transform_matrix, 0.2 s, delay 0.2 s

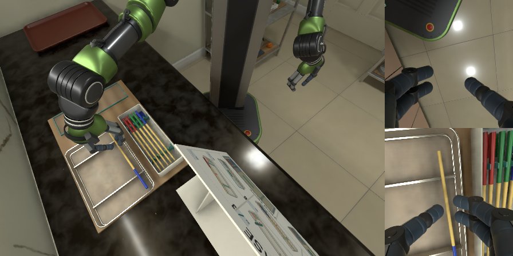R 543 -436 273, -11 13 -98, -62 76 17, 12, tips 0 -15 145, 12 14 146, -12 14 146. L 174 264 109, 0 1 -100, -34 94 1, 40, tips 0 29 146, 12 -28 147, -12 -28 147. Base. Camera 780 -157 773, -50 -7 -86, -3 100 -6
right matrix: -0.776 -0.622 -0.109 0.543 -0.631 0.764 0.135 -0.436 -0.001 0.173 -0.985 0.273; gripper: 0.012; thumb: 0.000 -0.015 0.145; index: 0.012 0.014 0.146; middle: -0.012 0.014 0.146
left matrix: -0.941 -0.340 0.000 0.174 -0.340 0.940 0.007 0.264 -0.003 0.006 -1.000 0.109; gripper: 0.040; thumb: 0.000 0.029 0.146; index: 0.012 -0.028 0.147; middle: -0.012 -0.028 0.147
base: 0.000 0.000 0.000

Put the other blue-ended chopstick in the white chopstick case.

right matrix: -0.758 -0.648 -0.073 0.541 -0.652 0.754 0.080 -0.437 0.003 0.108 -0.994 0.262
left matrix: -0.941 -0.340 0.002 0.174 -0.340 0.940 0.006 0.264 -0.004 0.005 -1.000 0.109; thumb: 0.000 0.029 0.145; index: 0.012 -0.027 0.147; middle: -0.012 -0.027 0.147
